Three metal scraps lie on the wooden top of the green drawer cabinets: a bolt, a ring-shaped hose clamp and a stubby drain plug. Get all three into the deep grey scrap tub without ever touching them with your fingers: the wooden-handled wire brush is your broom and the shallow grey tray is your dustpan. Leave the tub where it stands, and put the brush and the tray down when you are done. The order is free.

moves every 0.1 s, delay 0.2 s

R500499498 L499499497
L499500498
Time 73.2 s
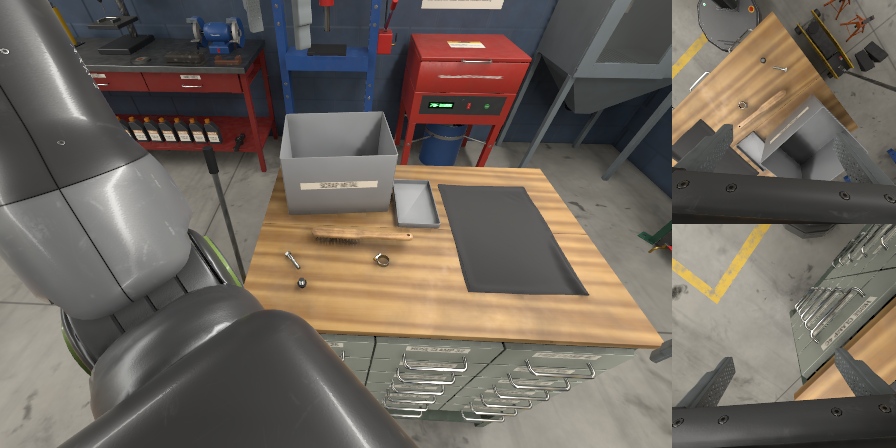C547 R650634286500600500432500574110e606606233 L481534376500600499432500574110e430489322

L498502500
L496505502501500499500
L494508505501500498500
L492512507501500497500
L491517510502500496500
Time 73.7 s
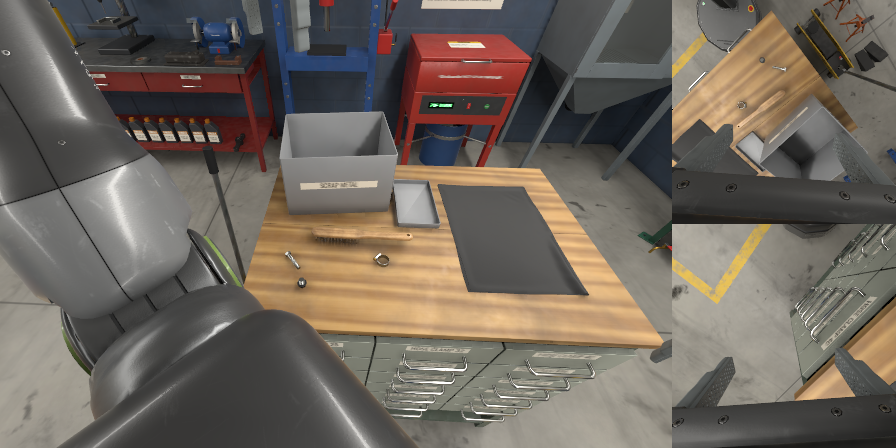C547 R650634286500600500432500574110e606606233 L480535377501600500432501574110e428492325

L492521512502500495500
L495524513503500494500
L499528514503500494500
L504531514503501493500
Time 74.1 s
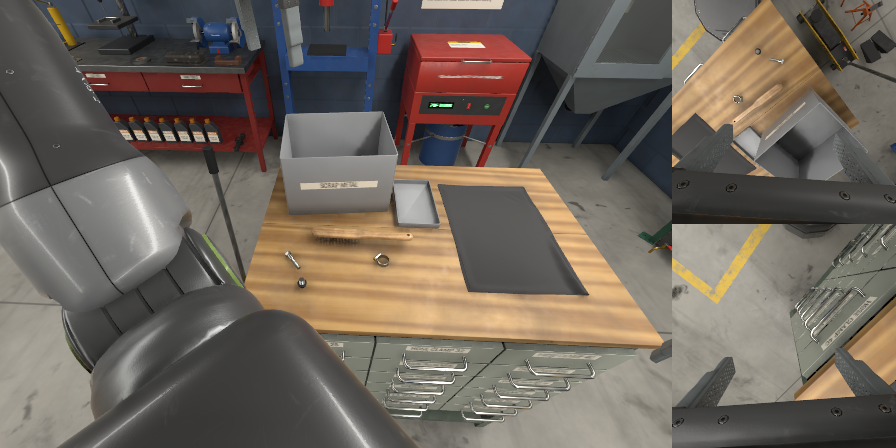C547 R650634286500600500432500574110e606606233 L477544383508600503433503574110e419505332

R500500498 L510532513504502493500
L516532513505502492500e496546521
L522532512505502491500e500554522
L529530510505502490500
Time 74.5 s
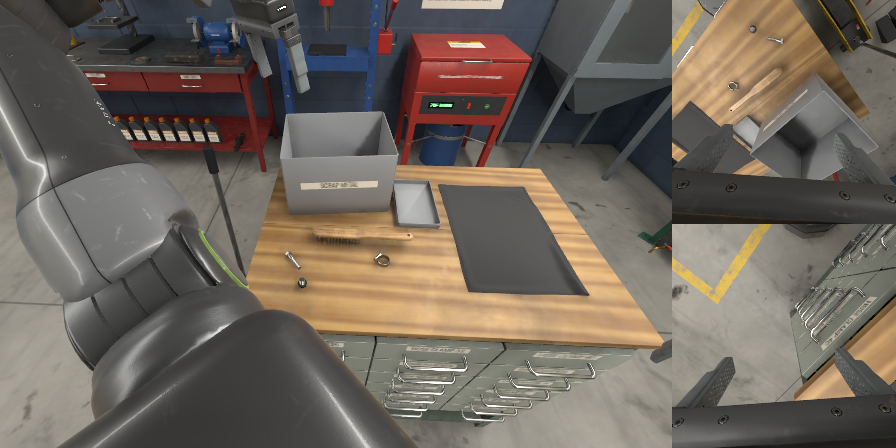C547 R651634286500600500432500574110e607606233 L480558391519598508435507575110e415525341

L534526507505502489500
L540522505506502489500
L543517502506503489500
L545512500506503489500
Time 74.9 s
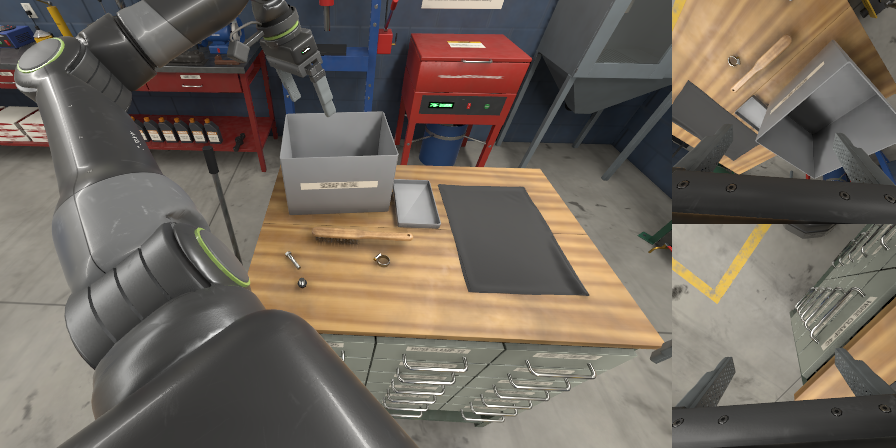C547 R651634285500600500432500574110e606606233 L494571396534593514438511578110e420548350

L544508498505502489500
L542504496504502490500
L538501494504501491500
L532499493504501492500
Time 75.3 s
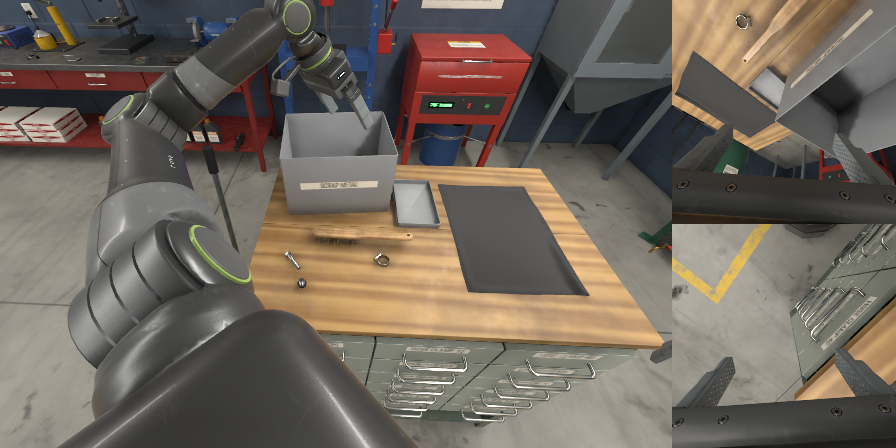C547 R650634285500600500432500574110e606606233 L514576397549585519443514581110e431566357

L526498494503501493500
L519497495502501495500
L512497495501501497500
L505498497
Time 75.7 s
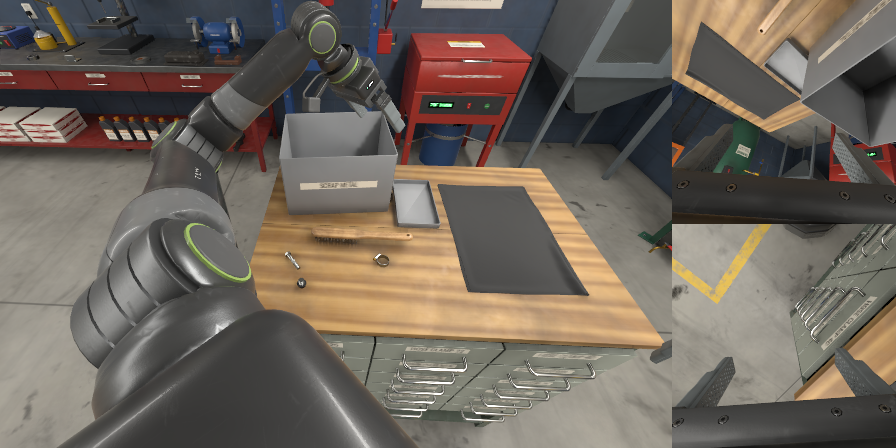C547 R650634285500600500432500574110e606606233 L528576396559578522446517583110e440574359

L501499498500500499500
hold
hold
hold
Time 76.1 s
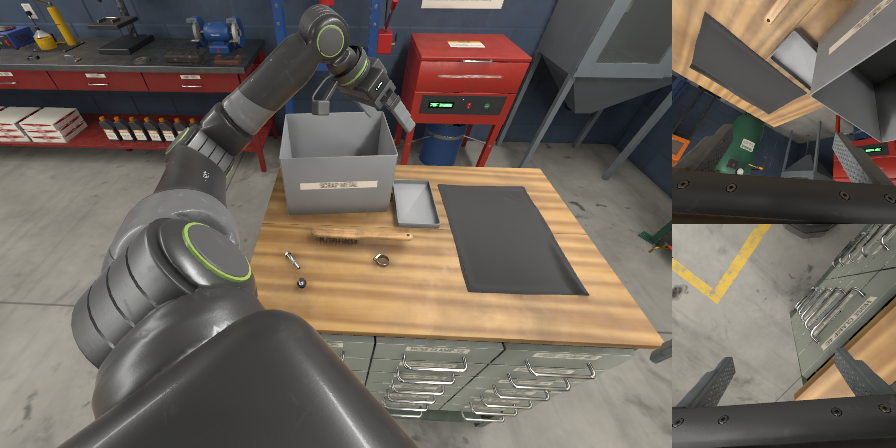C547 R650634285500600500432500574110e606606233 L530576395561576522447517583110e441575359

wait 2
L499498496
hold
L499498497
hold
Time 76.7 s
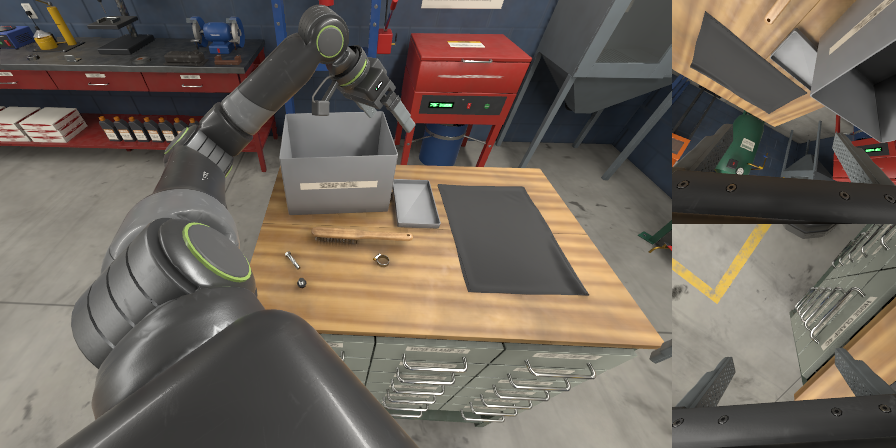C547 R650634285500600500432500574110e606606233 L530576395561576522447517583110e441575359

hold
L509501501500497500460
L520503504500493501460
L532509508500490502460
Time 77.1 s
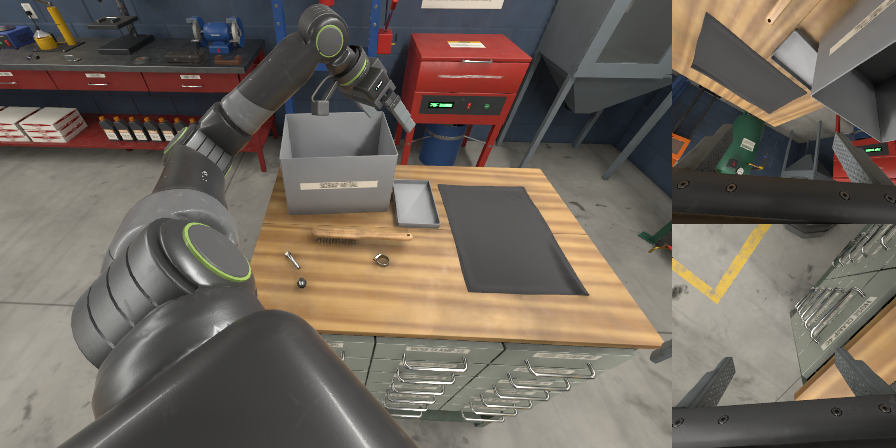C547 R650634286500600500432500574110e606606233 L532576395560576524446517582110e444577360

L540515510501488502500
L541521511501486502460
L538525512501484502460
L533529513501484502460
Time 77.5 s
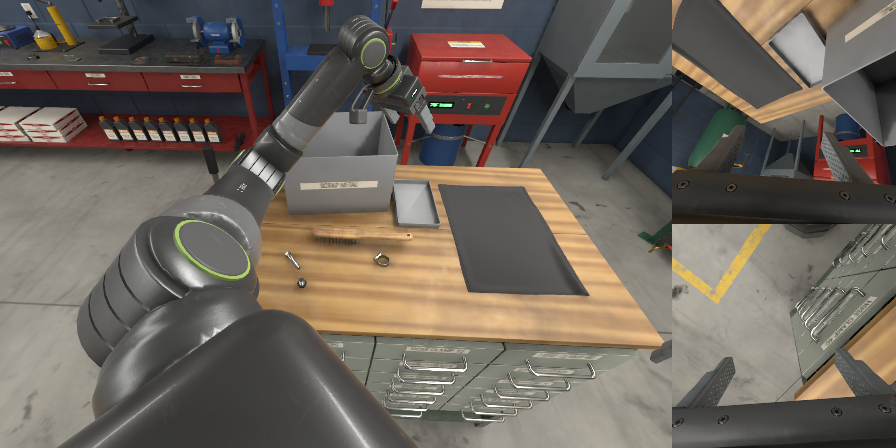C547 R650634285500600500432500574110e606606233 L548583400553578533432516571069e470590359

L530533513502484503471
L527536513503483503500
L524539513503482503500
L521540513503483503500
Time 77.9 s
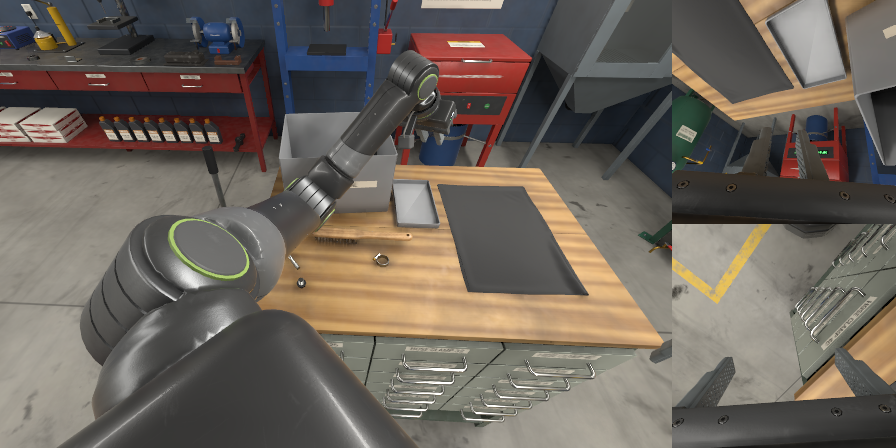C547 R650634285500600500432500574110e606606233 L562597407540579546416512552026e492600350

L518541512503483503500
L515543511503483504500
L513543511503483504500
L511543510504484503500
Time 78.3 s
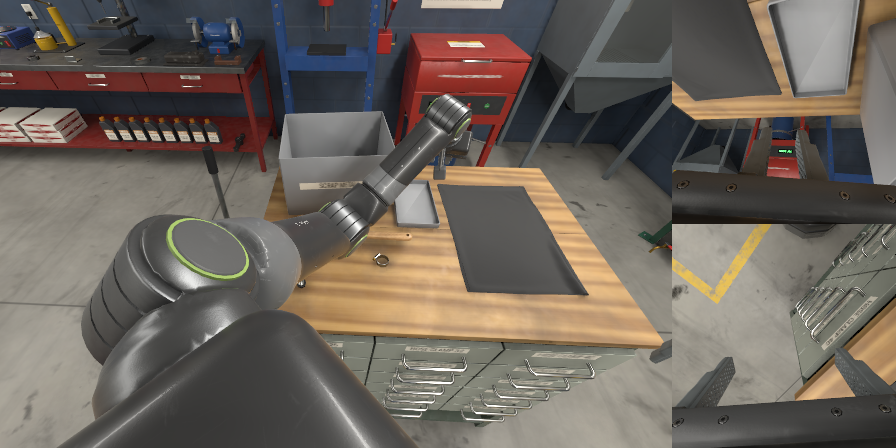C547 R650634285500600500432500574110e605606233 L570616413522579557404505529026e506604341

L508541508504485502500
L504532505503489502500
L501521503503493501500
L498511501502496500500
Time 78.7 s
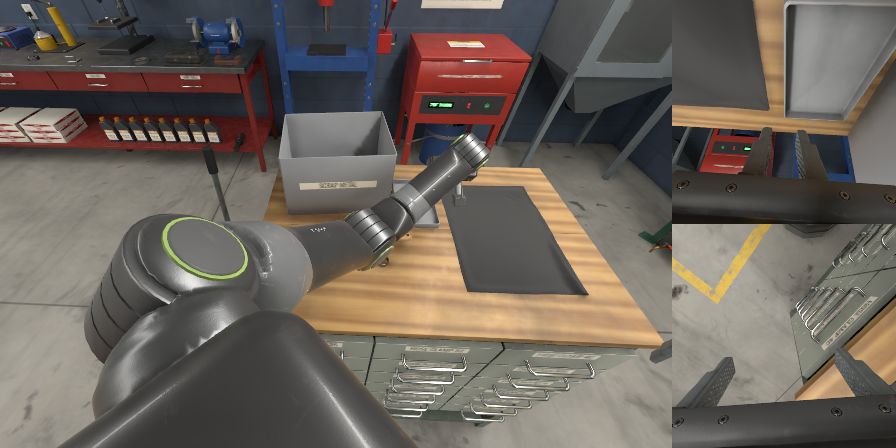C547 R650634285500600500432500574110e605606233 L575633417505577563400500508026e515602336

L498503499
L498499499500500500500
hold
L498501499
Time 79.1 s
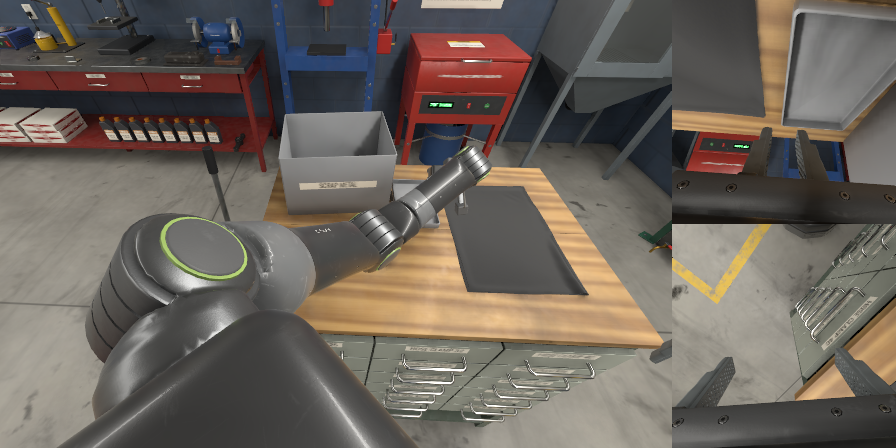C547 R650634285500600500432500574110e605606233 L575637417503577564400500505026e517602335

L499511500
L499522500
L499525500
L499523499
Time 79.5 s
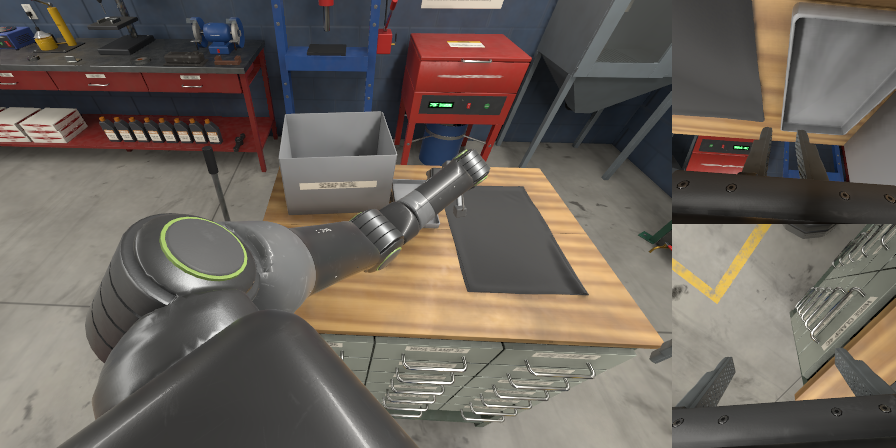C547 R650634285500600500432500574110e605606233 L575642418503577564400500505026e517602335

L499518498
L498513498
L498506498
hold
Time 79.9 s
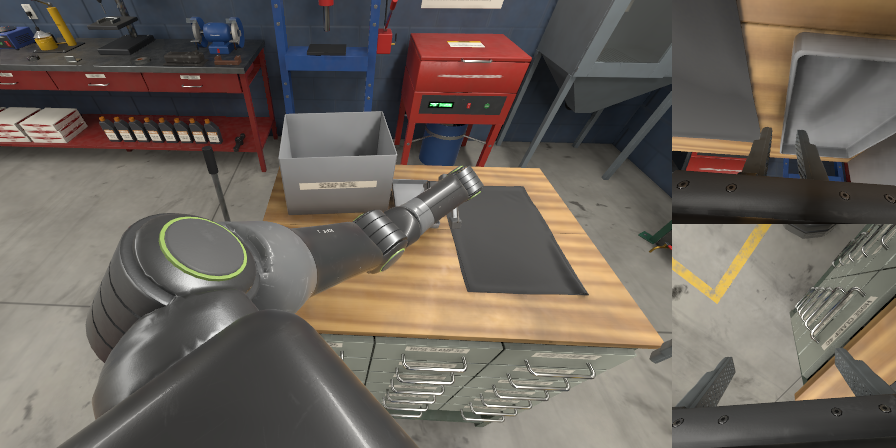C547 R650634285500600500432500574110e605606233 L575651418503577564400500505026e518601334

hold
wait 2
L497498498
hold
L497498498
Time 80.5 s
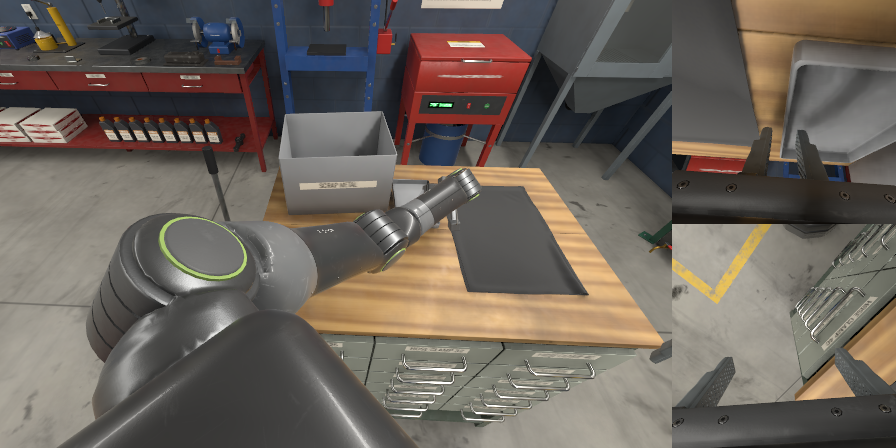C547 R650634285500600500432500574110e605606233 L575651418503577564400500505026e518602334

hold
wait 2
L498499499
L498501499
L498502498
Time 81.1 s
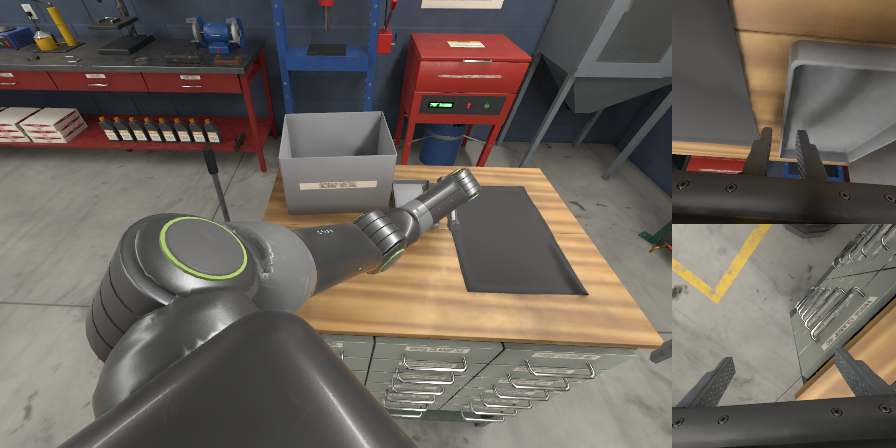C547 R650634285500600500432500574110e605606233 L575652418503577564400500505026e518602334

L498503497
L498503497
L498503498
L499502498
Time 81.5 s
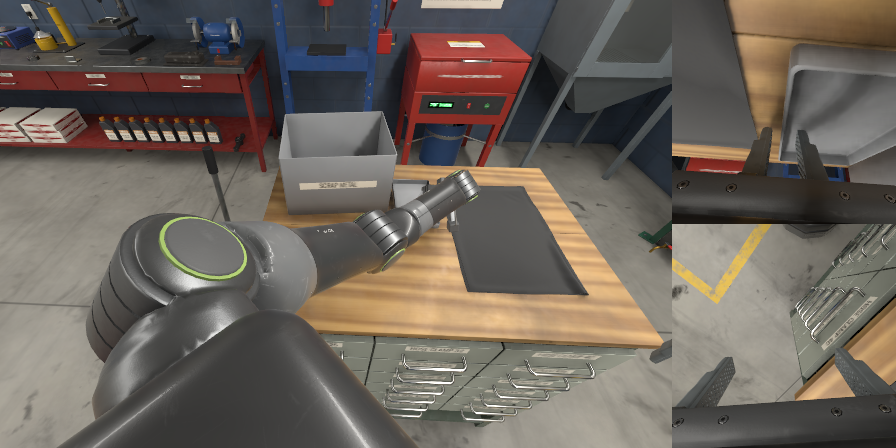C547 R650634285500600500432500574110e605606233 L575653418503577564400500505026e518602334

L498504498
L498506498
L498499498
hold
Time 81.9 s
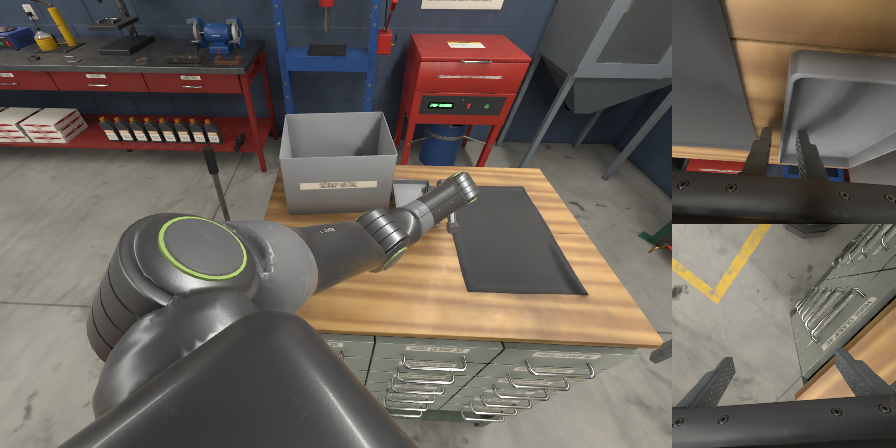C547 R650634286500600500433500574110e606606234 L576654419503576565400500505026e520600335

hold
hold
hold
hold
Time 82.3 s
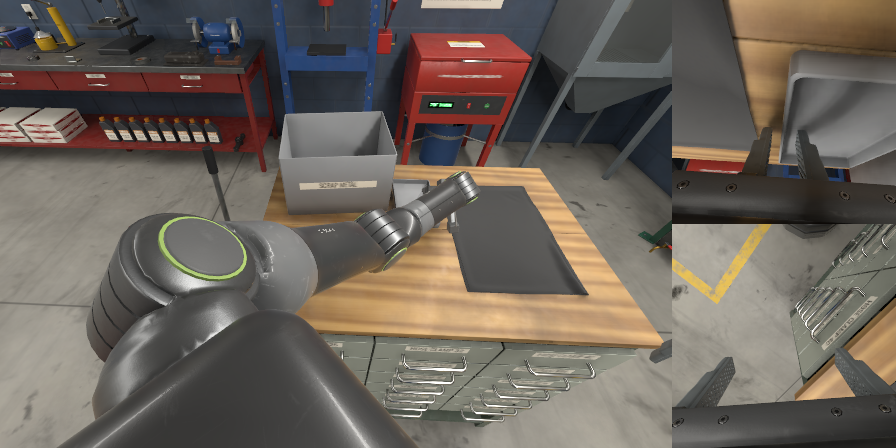C547 R650634286500600500432500574110e605606233 L575654418503576564400500505026e519601334

L497498497
L498497498500500500474
hold
L498497498
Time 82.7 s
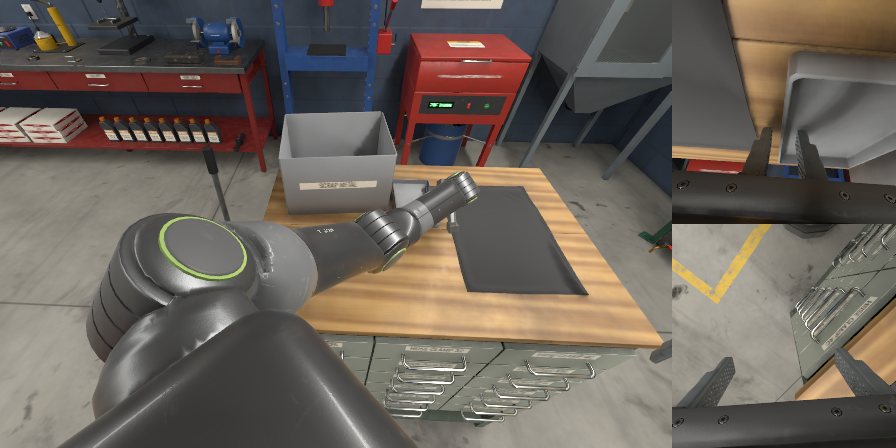C547 R650634285500600500432500574110e605606233 L575654418503577564400500505026e518601334

hold
hold
hold
hold
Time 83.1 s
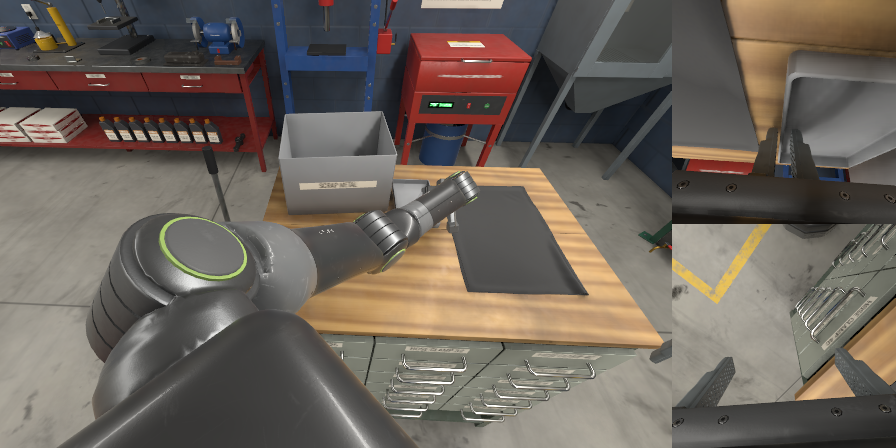C547 R650634285500600500432500574110e605606233 L575653418503577564400500505003e518602334

hold
L498485498
L498472498
L499468497500502500500
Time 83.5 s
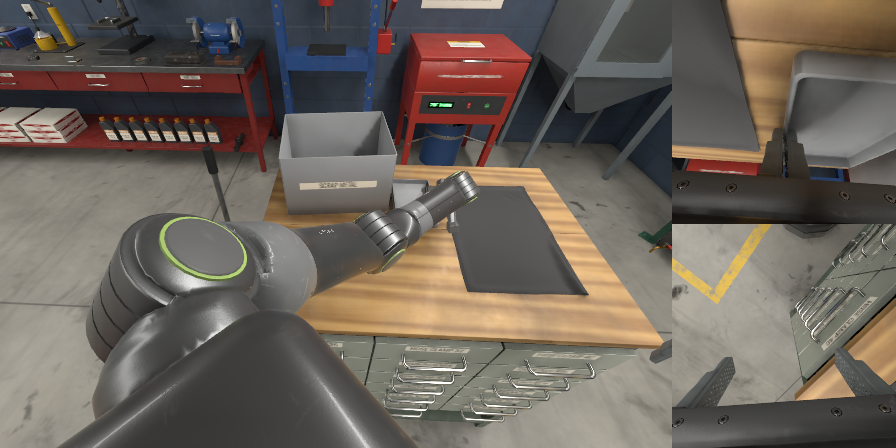C547 R650634285500600500432500574110e605606233 L575651418503577564400500505002e517602334

L499470495500504500500
L500477488500509500500
R498500499501500500460 L501484480500514500500
R495501502503500503460 L502490474501516500500
